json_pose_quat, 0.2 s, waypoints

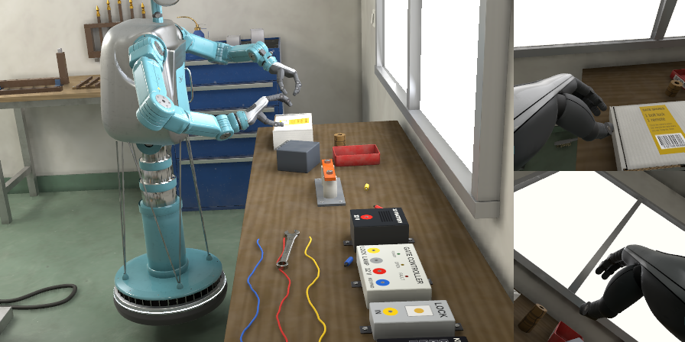R 519 -241 169, 88 25 -40, 38 10 92, 60, tips 15 9 124, 21 84 125, 4 85 125. L 541 153 160, 11 -60 -79, -97 -24 5, 24, tips 15 -27 124, 21 -65 126, 4 -66 126. Base. Camera 568 -2427 713, -7 94 -32, 100 5 -6
{"right": {"position": [0.519, -0.241, 0.169], "rotation": [0.329, 0.506, 0.665, 0.440], "gripper": 0.060, "thumb": [0.015, 0.009, 0.124], "index": [0.021, 0.084, 0.125], "middle": [0.004, 0.085, 0.125]}, "left": {"position": [0.541, 0.153, 0.160], "rotation": [0.216, 0.751, -0.577, 0.239], "gripper": 0.024, "thumb": [0.015, -0.027, 0.124], "index": [0.021, -0.065, 0.126], "middle": [0.004, -0.066, 0.126]}, "base": [0.000, 0.000, 0.000]}

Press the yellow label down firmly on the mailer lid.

{"right": {"index": [0.021, 0.085, 0.125]}, "left": {"position": [0.555, 0.105, 0.153], "rotation": [0.236, 0.733, -0.598, 0.223], "gripper": 0.017, "thumb": [0.015, -0.030, 0.124], "index": [0.021, -0.062, 0.126], "middle": [0.004, -0.062, 0.126]}}
